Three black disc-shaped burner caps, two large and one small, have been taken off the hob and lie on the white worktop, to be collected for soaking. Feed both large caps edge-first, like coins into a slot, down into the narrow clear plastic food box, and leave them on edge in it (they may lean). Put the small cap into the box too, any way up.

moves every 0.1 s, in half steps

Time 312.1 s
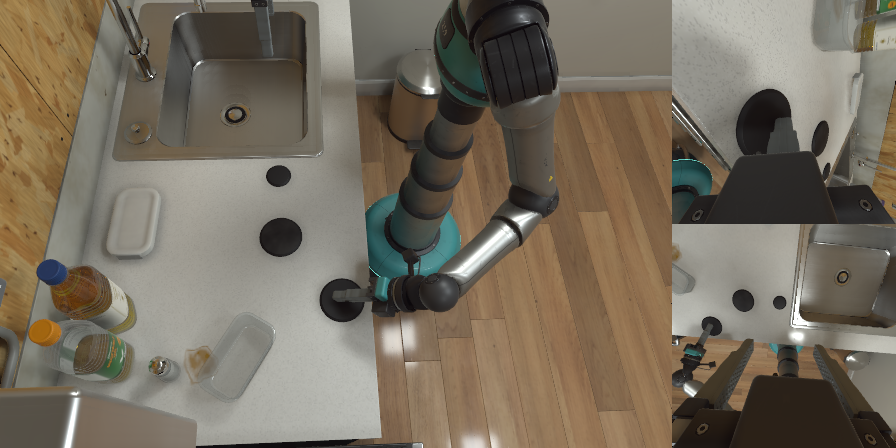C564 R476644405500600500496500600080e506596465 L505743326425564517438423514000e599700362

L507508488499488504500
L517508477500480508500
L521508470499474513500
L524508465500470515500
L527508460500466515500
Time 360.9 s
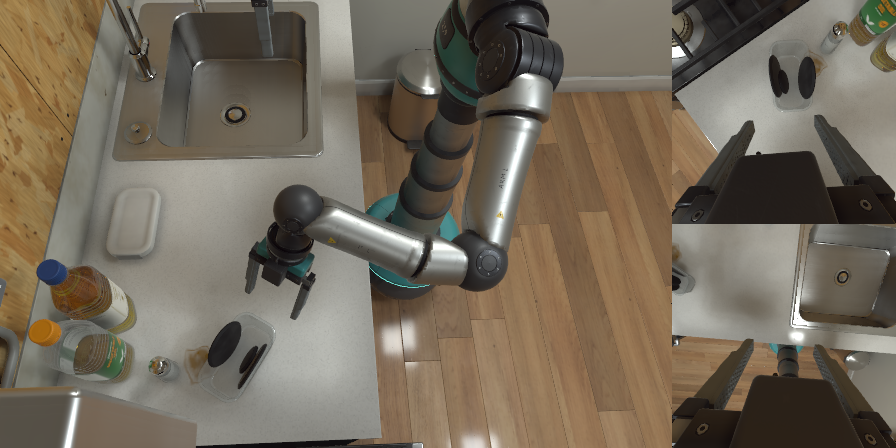C564 R476644405500600500496500600080e506596465 L477705311478593472413494549080e555664315

hold
hold
hold
hold
hold
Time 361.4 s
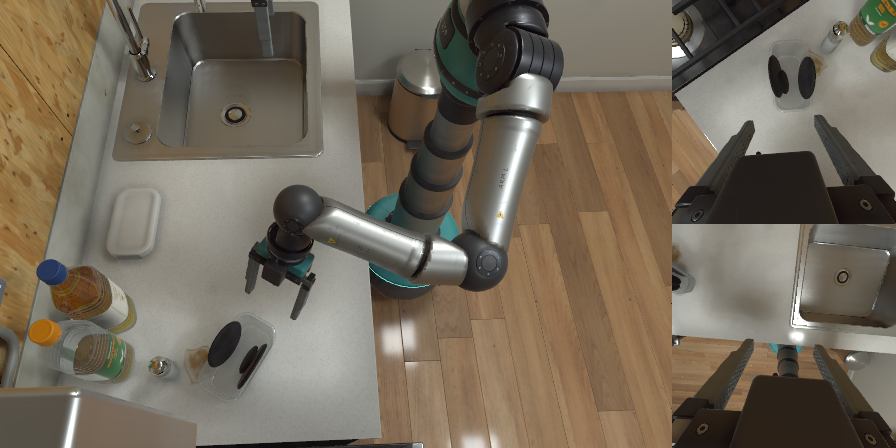C564 R476644405500600500496500600080e506596465 L477705311478593472413494549080e555664315

hold
hold
hold
hold
hold
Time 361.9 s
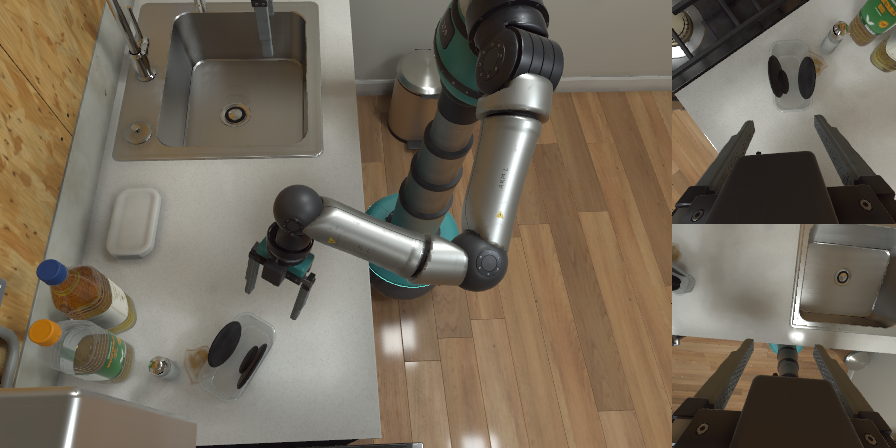C564 R476644405500600500496500600080e506596465 L477705311478593472413494549080e555664315

hold
hold
hold
hold
hold
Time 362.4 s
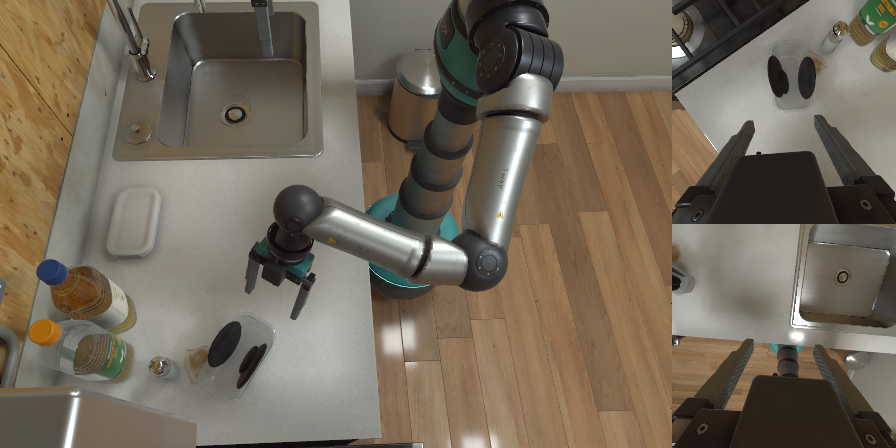C564 R476644405500600500496500600080e506596465 L477705311478593472413494549080e555664315

hold
hold
hold
hold
hold
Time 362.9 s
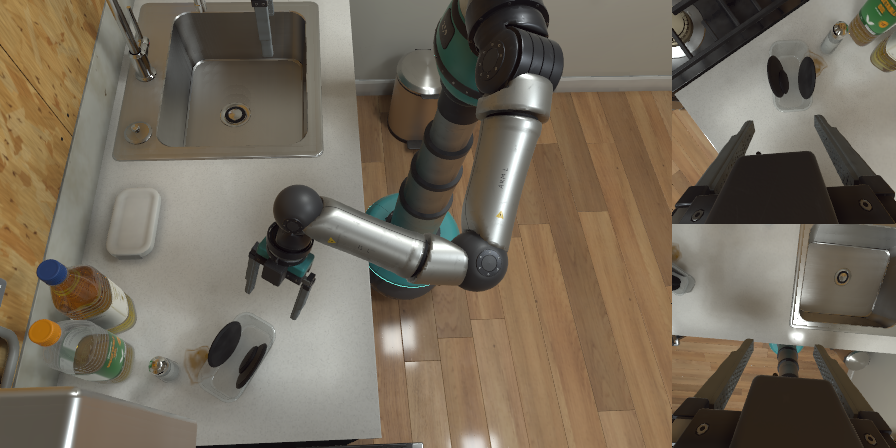C564 R476644405500600500496500600080e506596465 L477705311478593472413494549080e555664315

hold
hold
hold
hold
hold
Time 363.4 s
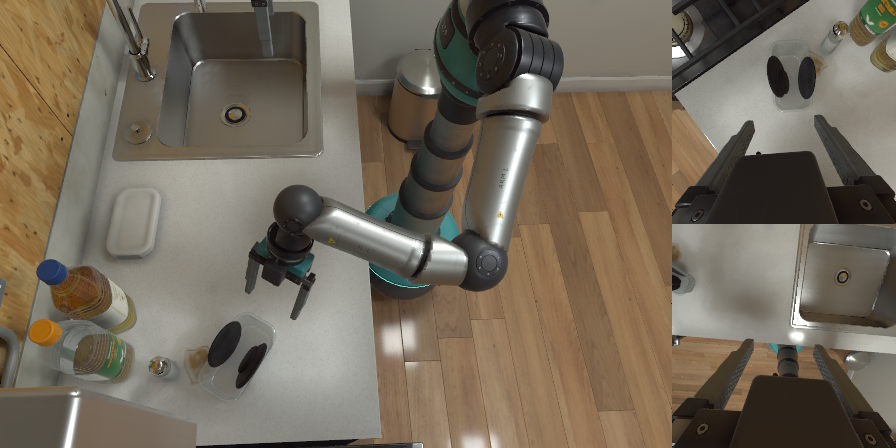C564 R476644405500600500496500600080e506596465 L477705311478593472413494549080e555664315

hold
hold
hold
hold
hold
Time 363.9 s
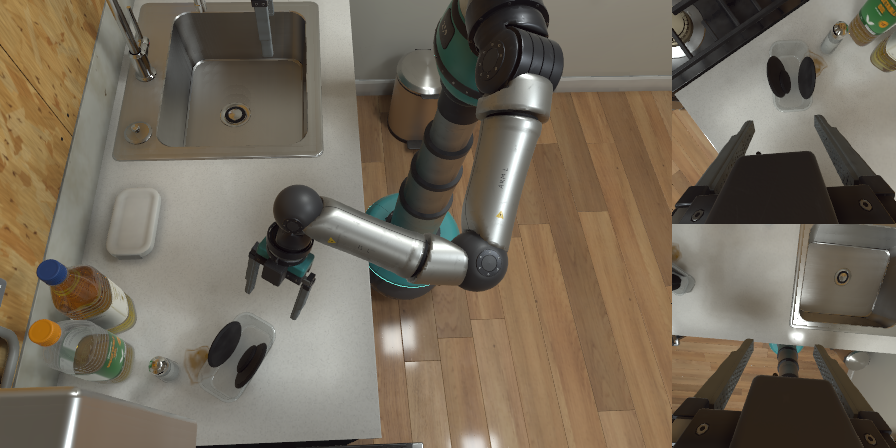C564 R476644405500600500496500600080e506596465 L477705311478593472413494549080e555664315

hold
hold
hold
hold
hold
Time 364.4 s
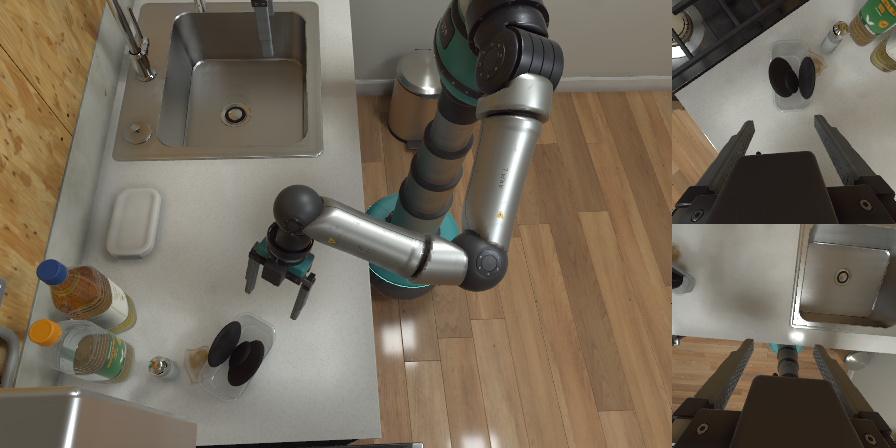C564 R476644405500600500496500600080e506596465 L477705311478593472413494549080e555664315

hold
hold
hold
hold
hold
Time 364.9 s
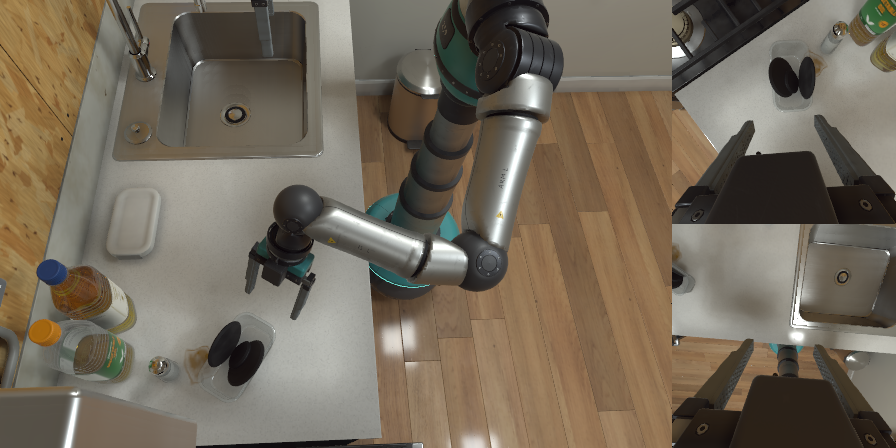C564 R476644405500600500496500600080e506596465 L477705311478593472413494549080e555664315

done
